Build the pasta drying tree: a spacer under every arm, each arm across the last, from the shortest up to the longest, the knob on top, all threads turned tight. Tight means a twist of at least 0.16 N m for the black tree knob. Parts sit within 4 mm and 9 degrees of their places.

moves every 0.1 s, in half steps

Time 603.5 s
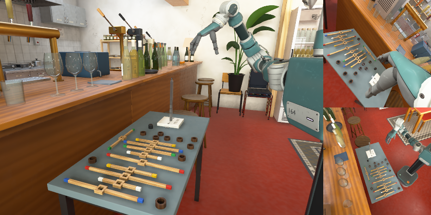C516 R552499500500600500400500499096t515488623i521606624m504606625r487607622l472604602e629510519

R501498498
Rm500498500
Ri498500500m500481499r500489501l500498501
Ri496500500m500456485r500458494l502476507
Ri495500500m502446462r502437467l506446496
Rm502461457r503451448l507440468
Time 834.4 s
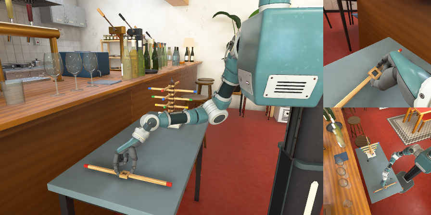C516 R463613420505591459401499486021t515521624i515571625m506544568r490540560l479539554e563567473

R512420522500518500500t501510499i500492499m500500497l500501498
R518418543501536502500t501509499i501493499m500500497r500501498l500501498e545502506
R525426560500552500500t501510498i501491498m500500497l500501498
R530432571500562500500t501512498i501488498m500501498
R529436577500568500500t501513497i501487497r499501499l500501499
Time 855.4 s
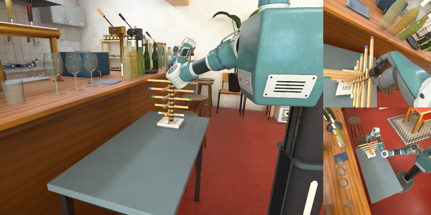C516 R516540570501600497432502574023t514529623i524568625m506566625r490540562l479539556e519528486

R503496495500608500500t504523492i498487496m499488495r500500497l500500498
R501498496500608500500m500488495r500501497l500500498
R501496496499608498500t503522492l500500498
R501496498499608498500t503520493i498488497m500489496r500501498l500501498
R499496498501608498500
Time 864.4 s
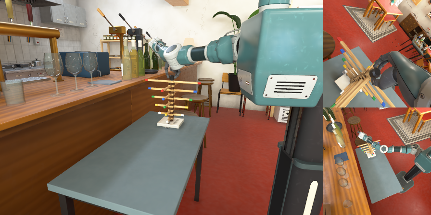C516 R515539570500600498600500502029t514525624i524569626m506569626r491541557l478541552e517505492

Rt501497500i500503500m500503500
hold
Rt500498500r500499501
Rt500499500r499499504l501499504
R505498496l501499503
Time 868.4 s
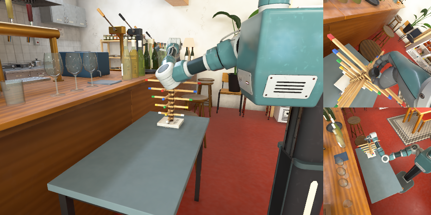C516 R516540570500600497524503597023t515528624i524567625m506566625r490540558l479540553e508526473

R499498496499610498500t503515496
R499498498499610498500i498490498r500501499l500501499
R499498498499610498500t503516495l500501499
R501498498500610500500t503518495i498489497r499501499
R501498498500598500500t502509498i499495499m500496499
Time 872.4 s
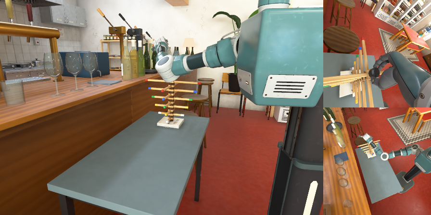C516 R515539570500600497587501550024t515527624i524567625m506566625r490542557l478541551e508518478

R501498498500598500500t501510498i499494499m500495499
R501498498500578500500t501500500i499500500m500501500r500499500l500499500
R503498497500552500500t501499500i499501500r500499501l500499501
Rt501499500i500502500m500502500
Rt501499500i500503500m500502500
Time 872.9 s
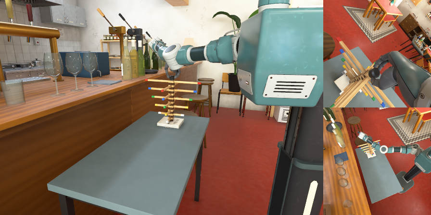C516 R515539570501600498600499502028t514525624i524568625m506568625r490541557l478541552e515505491

Rt501498500i500503500m500503500
hold
Rm500502500r500500501l501500501
Rt500499500r500500502l501499504
R503498497500488500500r500501504l501499503
R503498497500478500500r500500504
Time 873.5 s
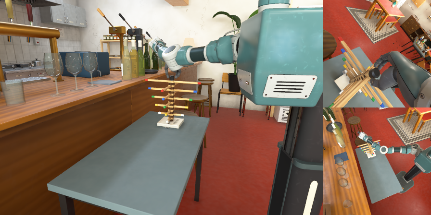C516 R515539570500600498600500508034t515523624i524571625m506571625r490541560l479540555e515506490

R503500495500472500500t500499500l501499503
R503500497500466500500r500500502
R501498498500438500500r500500502
R501498498500410500500r500500502l500500502e469554440
R503498495502396499500r500500502
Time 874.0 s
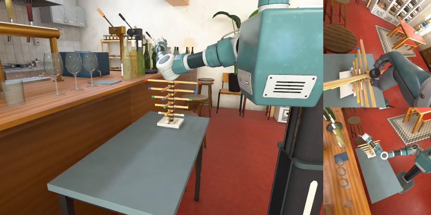C516 R515540570500600497580502560034t515522624i524571625m506571625r490541564l479539558e509517480

R505498495502394499500
R505498496502394499500r500499501l500500501
R506498498502394499500r500499501
R504498499501392498500
R504498499501392498500
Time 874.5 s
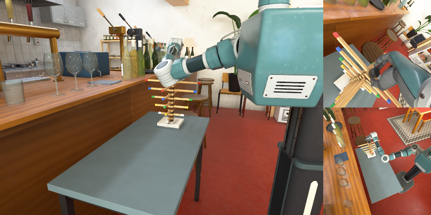C516 R515540570501600497494503600034t515522624i524571625m506571625r490540566l479539560e506523473

R502498499500394500500
R501498498500394500500
R501498498500392500500
R501498498500394500500t500502500i500497500m500497500e551474571
R501498498498412501500t500504500i500495500m500495500
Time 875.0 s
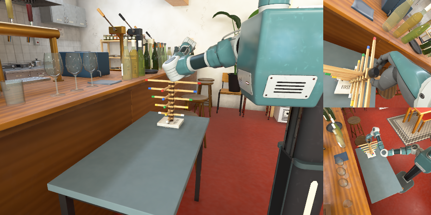C516 R516540571501600499415502553032t515523624i524570625m506570625r490540566l479539560e515519487

R501498496498434501500t500504500i500495500
R502498493499466502500t500504500i500499500m500496500
R502498493501498502500t500501500
R503498495500528500500t501511497i499492498m500494498r500500499l500501499
R501498496500550500500t502523493i498485496m500489495r500500497l501500497
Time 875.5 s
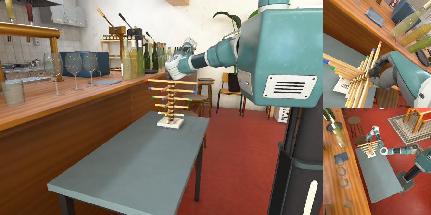C516 R516540571501600498411501546025t515527624i524568625m506566625r490540565l479539559e519517491

R503498495500576500500t503528490i498483495m500486494l501500497
R503498495500594500500i498485495r500500497l501500497
R503496495500604500500t504526491i498485495r500500497l501500497e456512439
R501496496500606500500t505524492i498486496r500500497
R501496496500606500500t505521493i498487496m499488495r500500497l500500498
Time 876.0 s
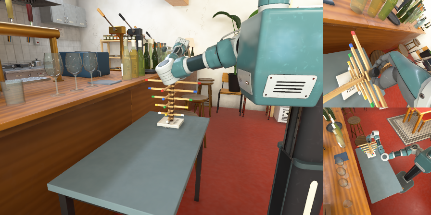C516 R516540570500600497479503598023t513528624i524567625m507565625r491540560l480539554e508521476

R501498496499606498500t505519495i498489497m499490497r500500497l500500498
R499498496499606498500t504516495i498490497m499491497l500501498
R499498498500606500500t504515496i498491498m500493498r499501498
R499498498500608500500t504513497m500494498l500501499
R499498498499608498500i499491498r500501499l500501499
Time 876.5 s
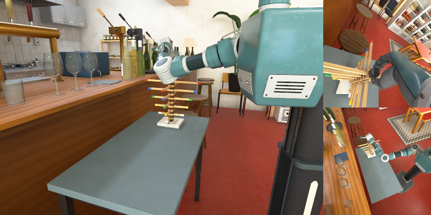C516 R516540570500600497569502572024t515527624i524567626m506565625r490541557l479540552e505520473

R500498500499606498500r500501499l500501499
R500498500500604500500t503510497i499494498m500496498
R502498499500588500500t501504499i499498499m500498499
R502498499500566500500t501500500i500501500m500501500r500499501l500499501
Rt501499500i500502500
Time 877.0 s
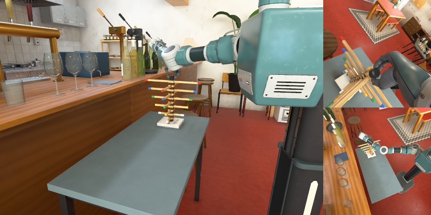C516 R515539570500600498600500505027t513525624i524568625m505567625r490541557l478541552e514506490

R503498497500502500500t502498500i500502500m500501500
R503498495500474500500t501498500i500503500m500502500
R503498495500450500500t501497500i500504500m500504500
R503498495500426500500
R503498495500406500500r500500502l501500502
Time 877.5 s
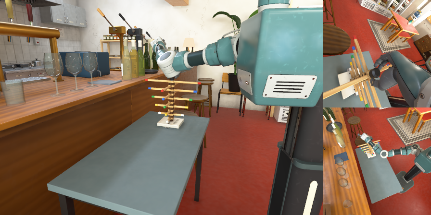C516 R515540570500600497589501545035t515522624i524572625m505571625r490540558l478540552e509513482

R503498495500396500500m501501500r500501505l500500503e474546443
R505496496502396499500l500499503
R506496498501396498500i500499500r500499503l501498503
R504498499501396498500r500499503l501499503
R503500497502396499500
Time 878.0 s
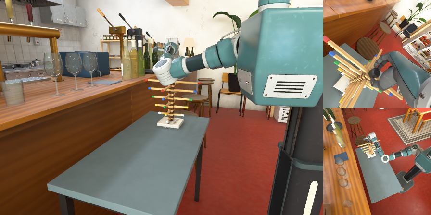C516 R515540570501600497514503599035t515521624i524572625m506572625r490540564l479539557e505521472

R503498497500396500500r500500502l500500502
R503496497500394500500t500501500r500500502
R504498499502394499500l500500501
R502498499502394499500e541478566
R501498498500398500500t500502500i500498500m500497500
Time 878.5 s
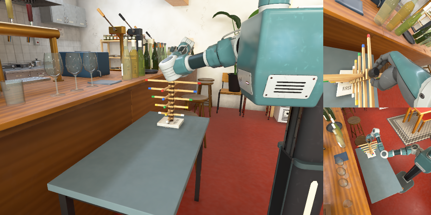C516 R515540571501600499427502568034t515522624i524571625m506572625r490540566l479539559e511518483

R501496496498414501500t500504500i500495500m500495500
R503498495498436501500t500504500m500495500
R501498496498468501500t500504500i500495500m500496500
R501498496500498500500t500504500i500501500m500499500
R502498493500526500500t501512497i499493498m500494498r500501499
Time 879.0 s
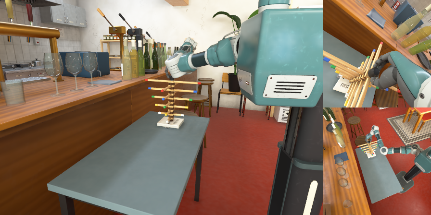C516 R516539571501600499408502540027t515526624i524569626m506567626r490540566l479539559e518515491

R503498495501550502500t502524492i498487496m499489495r500500497l500501498
R501500496499574502500t504528490i498484495m499486494l501500497e460510451
R501498496500594500500t504525491i498486496r500500497l501501497
R501498496500604500500i498485496r500500497l501501498
R501498496500606500500t505522492i498486496m500489496r500500497l500500498
